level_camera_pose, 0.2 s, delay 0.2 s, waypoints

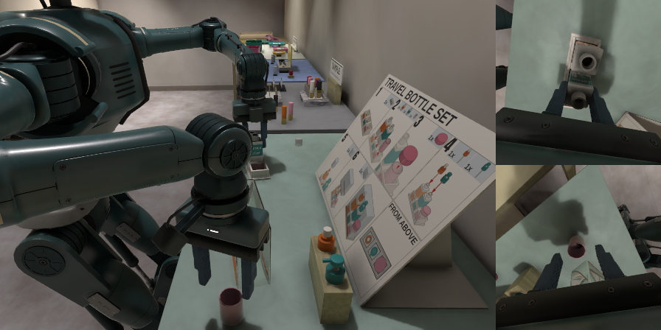R -38 350 322, -1 100 -1, -93 0 37, 56. L 13 354 812, 3 100 -1, 99 -3 14, 35. Base. Camera 428, -1 46 89, 100 2 0
R490588330499600499407500537056 L503589453503600499599497514035 B500500500

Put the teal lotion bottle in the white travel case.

R490588331 L503591453503600499599497514033 B500501500
